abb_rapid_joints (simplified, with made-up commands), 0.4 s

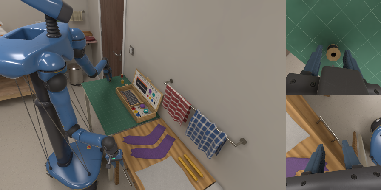R joints 33 3 112 8 -102 -120, 439 -410 92, 26 0 -97, -97 1 -26, 40. L joints 76 28 66 15 -97 -102, 258 696 37, 24 -12 -96, -46 -89 0, 49. Torso joints 706. Base. Camera 468 -1004 1108, 9 79 -60, 99 -4 10
T_ROB_R: MoveAbsJ [32.8,2.7,111.9,8.3,-101.7,-119.8], v10, fine, tool0;
T_ROB_R: g_MoveTo 40.2;
T_ROB_L: MoveAbsJ [76.1,27.9,66.1,15.0,-97.2,-102.0], v10, fine, tool0;
T_ROB_L: g_MoveTo 49.2;
Set_torso [706.2];
Set_base [0.0,0.0,0.0];

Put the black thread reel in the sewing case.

T_ROB_L: g_MoveTo 41.2;
Set_base [-0.1,-0.2,0.0];
